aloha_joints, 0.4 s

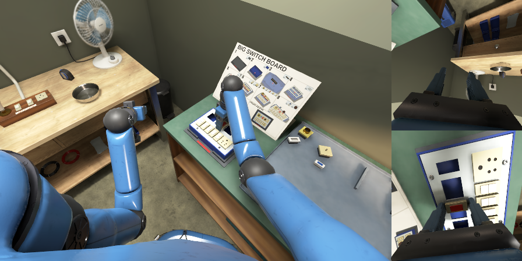R joints -21 44 67 0 -110 -33, 630 -3 64, 0 1 -100, -81 59 0, 56. L joints 17 6 133 0 -87 0, 542 359 167, 75 23 -62, -30 95 0, 50. Torso joints 585. Base. Camera 103 16 702, 58 13 -80, 21 -98 0
[0.298, 0.099, 2.325, -0.004, -1.527, 0.005, 0.54, -0.367, 0.763, 1.162, 0.005, -1.920, -0.575, 0.59, 0.585, 0.000, 0.000, 0.000]

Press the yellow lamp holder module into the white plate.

[0.295, 0.098, 2.327, -0.007, -1.528, 0.007, 0.54, -0.319, 0.647, 1.485, 0.004, -1.954, -0.624, 0.66, 0.585, 0.000, 0.000, 0.000]
